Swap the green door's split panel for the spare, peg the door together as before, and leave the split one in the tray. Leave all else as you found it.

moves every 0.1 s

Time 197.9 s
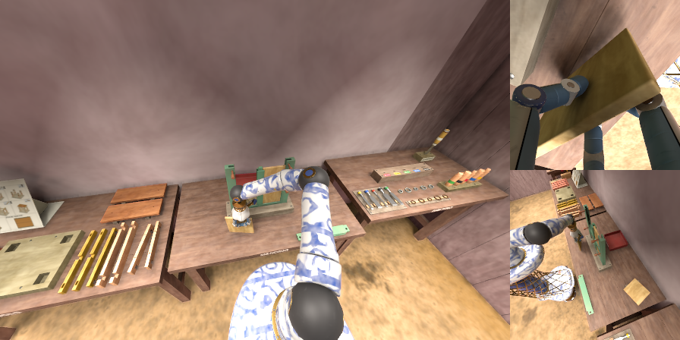C543 R483708367501600501517501401006t500484647i501506641m490503645e550603346 E490543

hold
hold
Ri496481491m510487492
hold
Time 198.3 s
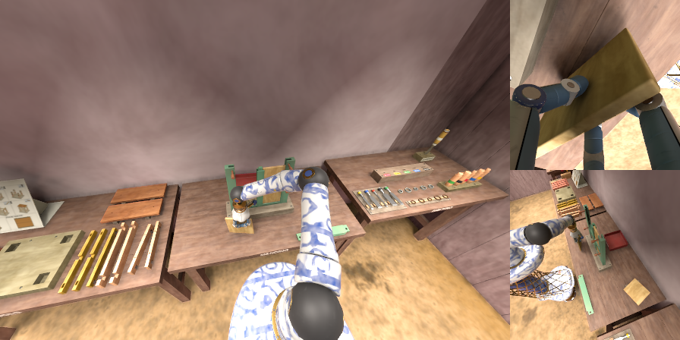C543 R483709367500600501517501401006t500484647i501506641m490503645e549604346 E490543

hold
R501501501501494502500
R502503501502488504500
R503504501503485505500
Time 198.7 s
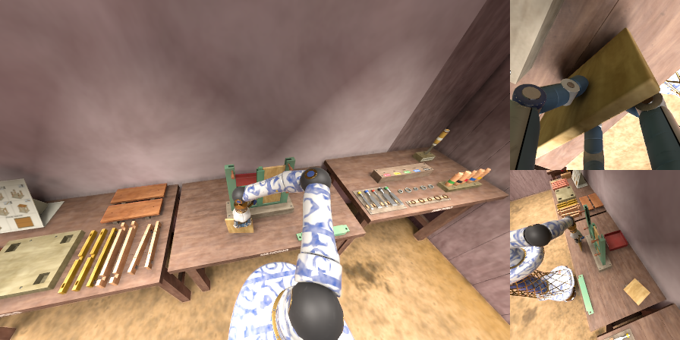C543 R483710367497600503528504404006t500484647i501506641m490503645e551605346 E490543

R503504501503485506500e516506497
R502504501502486505500e516507497
R502504501502490504500
R501504500501495502500
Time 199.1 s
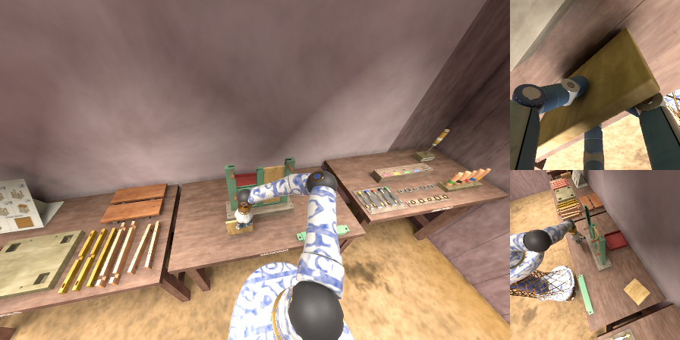C543 R484712368490599505544509411006t500484647i501506641m490503645e557607345 E490543

R500505500501498501500t500520489i495487493m508492494
Rt500507497i499496498m503497498
Rt500499500i501500500m499500500
R500502500t500498500i501500500m499500500
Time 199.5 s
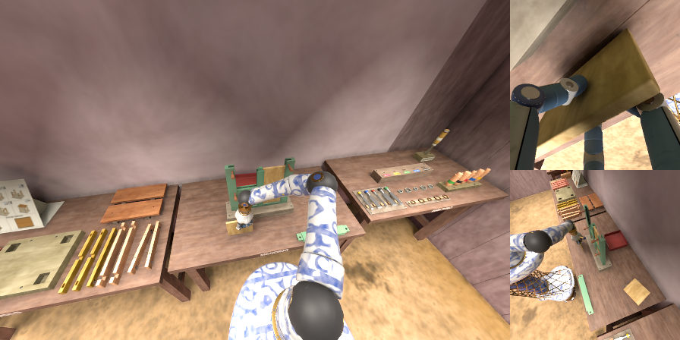C543 R484713368489599506545510411009t500482647i501507641m489504646e557608345 E490543

Ri502500501m499500500
Ri501500500
Rt500499499i502500500m499501499
Ri502500500
Rt500499499i503500500
Rt500498500i504501500m498501500
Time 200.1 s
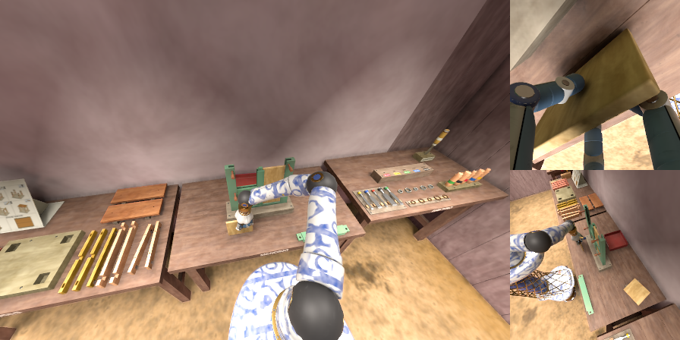C543 R484713368489599505545510411013t500479646i504508642m487505645e557608345 E490543

Ri504501500
Ri502501500
Rt500501501i503501502m497502501
Rt500502500i506501503m497503501
Ri508501504m498503501
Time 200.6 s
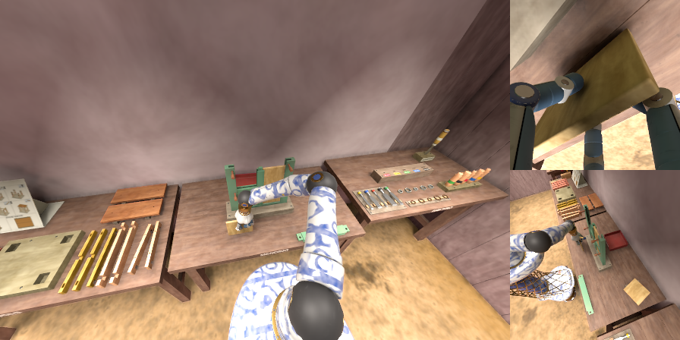C543 R484713368489599505545510411018t500479647i508509643m484507646e557608345 E490543

Rt500499499i509502503m497504500
R500499500499504499500i509501503
R500499500498508497500i508501502m498502500
R500500500498510496500i505500501
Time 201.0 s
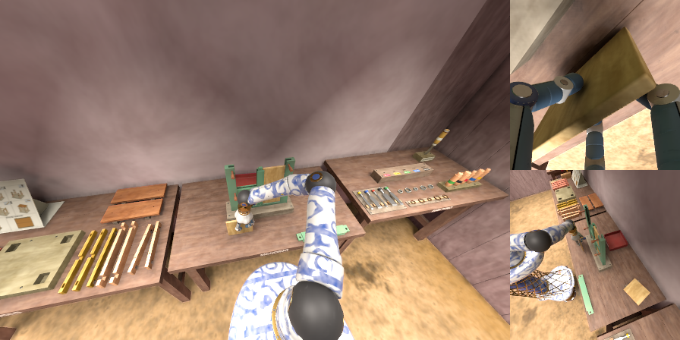C543 R484713368491600504540508409027t500478646i518511646m482510646e555608345 E490543

R500500500498511496500i501500500
R500500500498512497500
R500500500497512497500
R500499500498510497500
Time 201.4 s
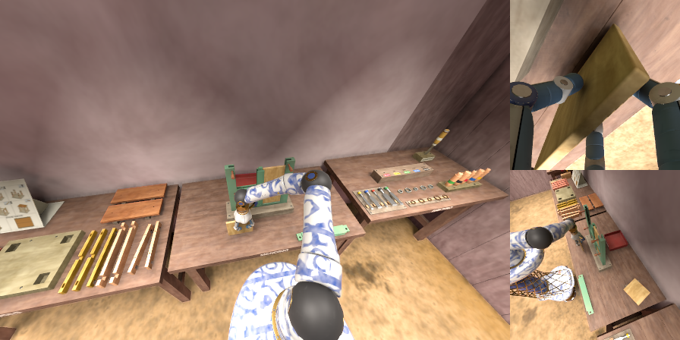C543 R484713368496600502524503403028t500478646i520511647m482510646e552608346 E490543

R499499499499507497500t500498501i501501500m498502501
R500500499499504498500
R500500500
hold
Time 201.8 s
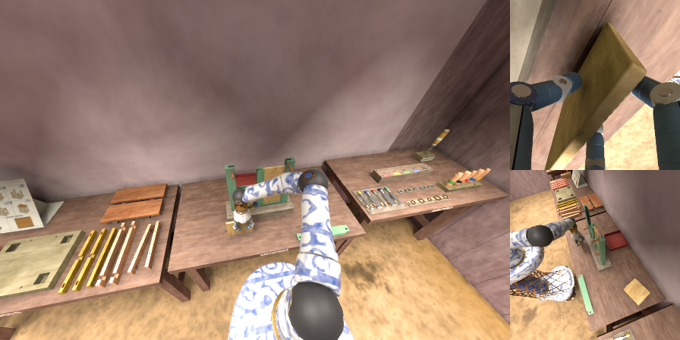C543 R484713368499600500517501401031t500477647i520512647m480512647e550607346 E490543

Rm499500500
hold
hold
hold
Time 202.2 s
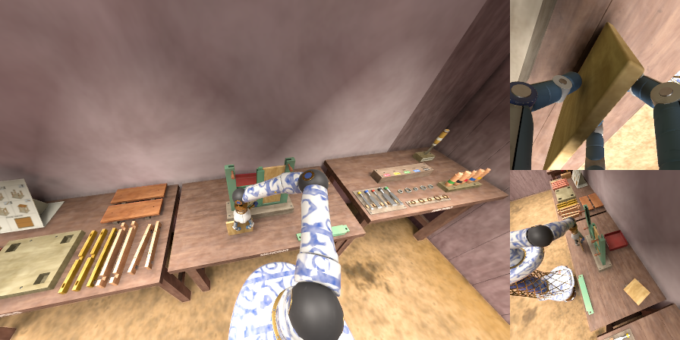C543 R484713368499600500517501401031t500476647i521512647m479512647e550607346 E490543

hold
hold
hold
hold
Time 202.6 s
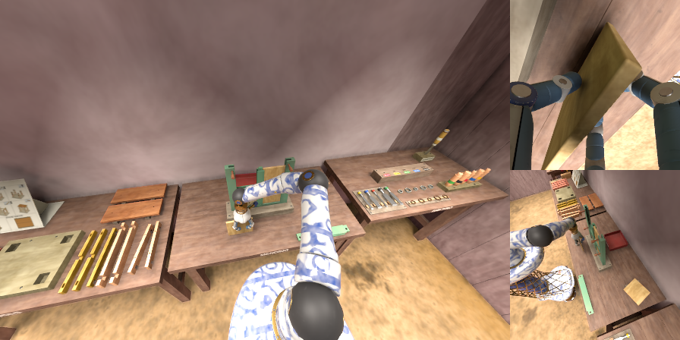C543 R484713368499600500517501401031t500476647i521512647m479512647e550607346 E490543

hold
hold
hold
hold
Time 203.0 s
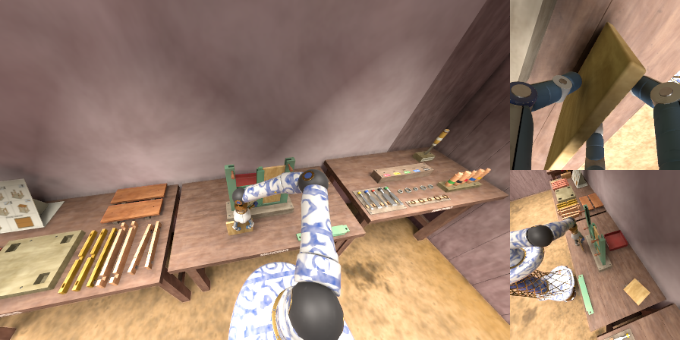C543 R484713368499600500517501401031t500476647i521512647m479512647e550607346 E490543

hold
R500494500
R500487500t500497500i503502500m497502500
R500477500e505489497
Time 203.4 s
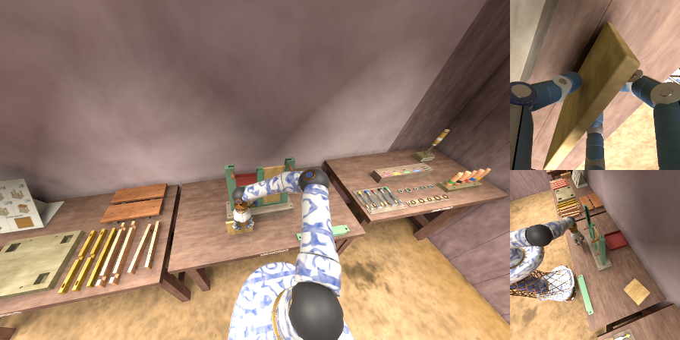C543 R484710368499600501517501401032t500476647i521512647m479512647e550605346 E490543

R501469500
R501461500
R503457501500500500500
R513456506501500500500e517474488
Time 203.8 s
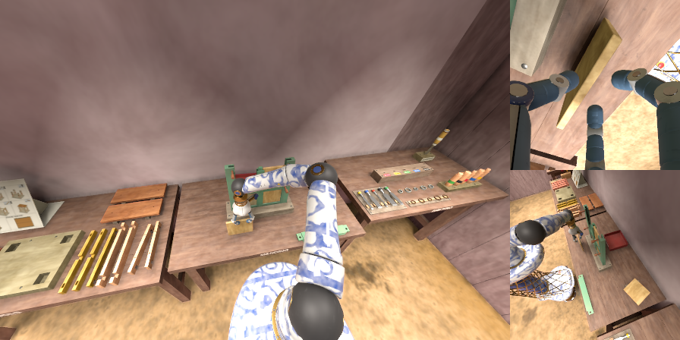C543 R484695368499600501517501401038t500473647i523514647m476514647e554596343 E490543

R524457512502500501500e525476484
R532458516503500501500e529475480
R534458517504500500500t500502500i499500500m501499500e527477479
R534458517504500500500i498499500m502499500
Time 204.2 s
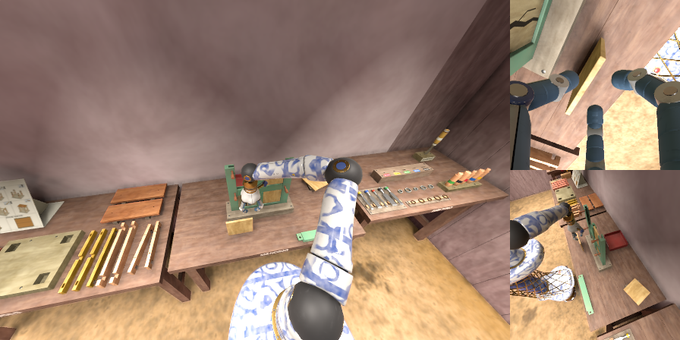C543 R496676374498600506517506402038t500474647i523514647m476514647e565585335 E490543

R534459517504500500500
R535459517503500501500
R535458517503500501500e521486477
R535458517504501500500e519488478
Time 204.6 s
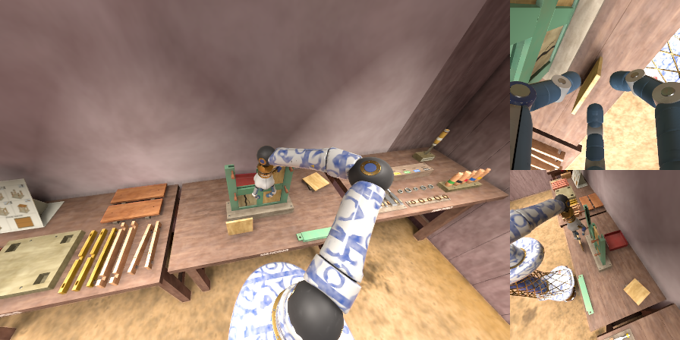C543 R511658381497599511517512402034t500475647i522513647m478513647e575577325 E490543

R534459518504500500500
R531461521
R527466526
R515477538496500499500
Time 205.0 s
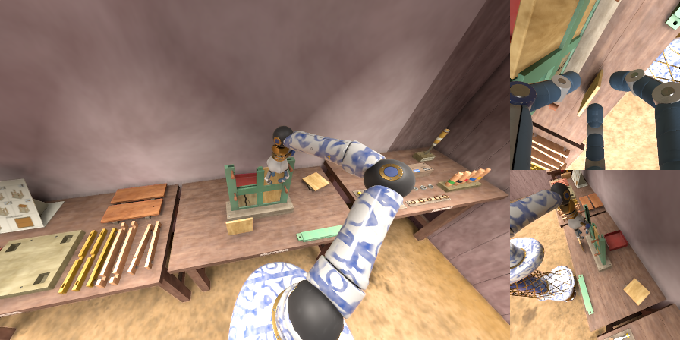C543 R524641390496599515517515403034t500475647i522513647m478513647e579574319 E490543

R503488546492500498500
R496498545491500497500
R494502535492501497500
R496502519
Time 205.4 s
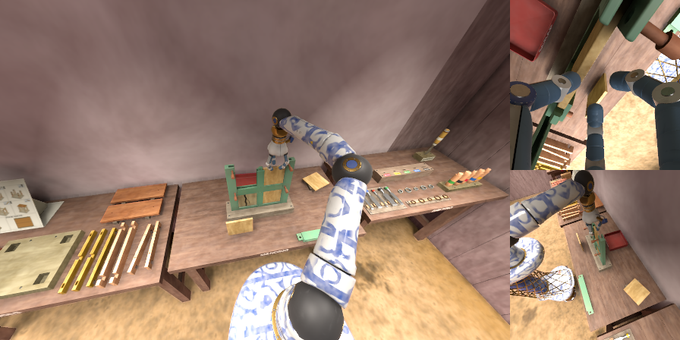C543 R525638407498600502517502402034t500475647i522513647m478513647e564582334 E490543

R497502507499500499500
hold
R500500500
R500502500
